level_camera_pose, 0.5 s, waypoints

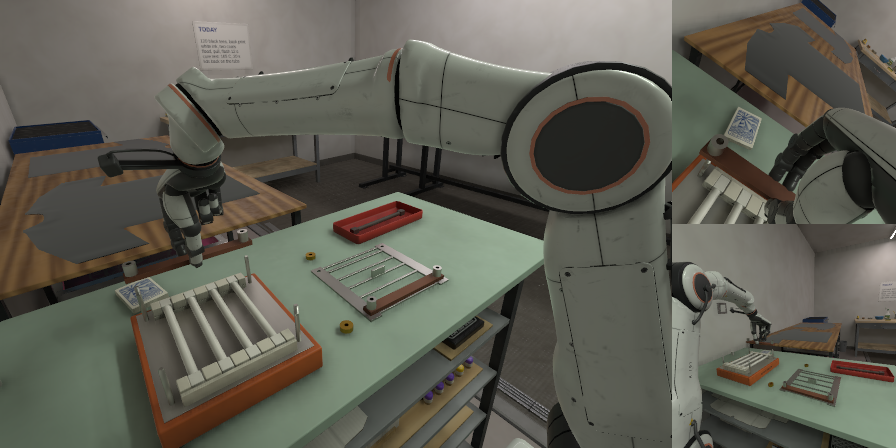R -272 309 554, 1 100 -1, -60 1 80, 19, tips 22 46 176, 34 86 178, 9 85 177, -14 61 80, -31 59 72. Base. Camera 468, -1 42 91, 100 2 0
R432577389501600499440501580019t500500500i500500500m500500500r500500500l500500500 B500500500

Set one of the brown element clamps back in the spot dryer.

R432580389500600499440501580004t501518495i498491497m499491496r500501500l501500500
